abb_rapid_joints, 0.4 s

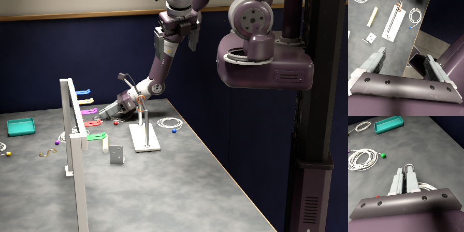R joints 5 62 77 22 152 45 10, 584 -164 919, 84 25 -48, 29 -96 0, 11. L joints 7 -11 15 147 48 35 78, 265 118 1234, 12 -42 -90, -82 -56 15, 94. Torso joints 918. Base. Camera 58 1431 1532, 15 -92 -35, -99 -16 -1
T_ROB_R: MoveAbsJ [5.5,62.4,77.1,21.9,151.7,44.7,9.9], vmax, fine, tool0;
T_ROB_R: g_MoveTo 10.9;
T_ROB_L: MoveAbsJ [7.2,-11.5,14.8,146.8,47.8,35.3,77.9], vmax, fine, tool0;
T_ROB_L: g_MoveTo 94.0;
Set_torso [918.1];
Set_base [0.0,0.0,0.0];

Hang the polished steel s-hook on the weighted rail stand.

T_ROB_R: MoveAbsJ [5.9,62.2,78.7,19.5,153.3,43.5,10.0], vmax, fine, tool0;
T_ROB_R: g_MoveTo 9.3;
T_ROB_L: MoveAbsJ [7.2,-11.5,14.7,146.8,47.7,35.4,78.0], vmax, fine, tool0;
